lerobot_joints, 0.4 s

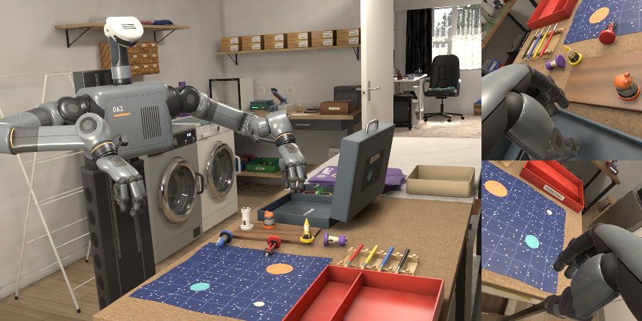R joints 31 83 -33 126 58 -62 45, 562 -297 184, 1 -1 -100, 99 16 1, 34, tips 17 21 124, 26 72 125, 6 72 125, -13 40 67. L joints 6 65 -13 122 53 -63 21, 540 278 120, 0 1 -100, -95 31 1, 42, tips 17 -17 124, 26 -76 125, 6 -76 124, -13 -40 67. Torso joints 638. Base. Camera 1761 -885 546, -77 61 -19, 63 78 -5
{"right_j1.pos": 30.6, "right_j2.pos": 83.5, "right_j3.pos": -33.3, "right_j4.pos": 125.9, "right_j5.pos": 57.9, "right_j6.pos": -61.6, "right_j7.pos": 45.2, "right_grip.pos": 36, "right_thumb_x.pos": 16.8, "right_thumb_y.pos": 21.2, "right_thumb_z.pos": 123.8, "right_index_x.pos": 25.8, "right_index_y.pos": 71.5, "right_index_z.pos": 125.1, "right_middle_x.pos": 5.6, "right_middle_y.pos": 72.1, "right_middle_z.pos": 124.7, "right_ring_x.pos": -13.1, "right_ring_y.pos": 40.0, "right_ring_z.pos": 67.1, "left_j1.pos": 6.4, "left_j2.pos": 64.6, "left_j3.pos": -13.1, "left_j4.pos": 122.3, "left_j5.pos": 53.1, "left_j6.pos": -63.0, "left_j7.pos": 21.1, "left_grip.pos": 44, "left_thumb_x.pos": 16.6, "left_thumb_y.pos": -17.3, "left_thumb_z.pos": 123.7, "left_index_x.pos": 26.1, "left_index_y.pos": -75.6, "left_index_z.pos": 124.7, "left_middle_x.pos": 5.6, "left_middle_y.pos": -75.9, "left_middle_z.pos": 124.4, "left_ring_x.pos": -13.1, "left_ring_y.pos": -40.2, "left_ring_z.pos": 67.2, "t1.pos": 637.6, "forward.pos": 0.0, "left.pos": 0.0, "turn_left.pos": 0.0}

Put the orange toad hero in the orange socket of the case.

{"right_j1.pos": 30.7, "right_j2.pos": 83.4, "right_j3.pos": -33.3, "right_j4.pos": 125.9, "right_j5.pos": 58.0, "right_j6.pos": -61.6, "right_j7.pos": 45.2, "right_grip.pos": 36, "right_thumb_x.pos": 16.9, "right_thumb_y.pos": 21.0, "right_thumb_z.pos": 124.0, "right_index_x.pos": 25.4, "right_index_y.pos": 71.6, "right_index_z.pos": 125.1, "right_middle_x.pos": 5.6, "right_middle_y.pos": 72.4, "right_middle_z.pos": 124.6, "right_ring_x.pos": -13.4, "right_ring_y.pos": 40.0, "right_ring_z.pos": 67.2, "left_j1.pos": 16.5, "left_j2.pos": 56.2, "left_j3.pos": -26.5, "left_j4.pos": 124.7, "left_j5.pos": 39.1, "left_j6.pos": -70.4, "left_j7.pos": 35.2, "left_grip.pos": 44, "left_thumb_x.pos": 16.7, "left_thumb_y.pos": -17.0, "left_thumb_z.pos": 123.7, "left_index_x.pos": 26.3, "left_index_y.pos": -75.5, "left_index_z.pos": 124.7, "left_middle_x.pos": 5.6, "left_middle_y.pos": -75.9, "left_middle_z.pos": 124.4, "left_ring_x.pos": -13.2, "left_ring_y.pos": -40.2, "left_ring_z.pos": 66.7, "t1.pos": 637.6, "forward.pos": 0.0, "left.pos": 0.0, "turn_left.pos": 0.0}
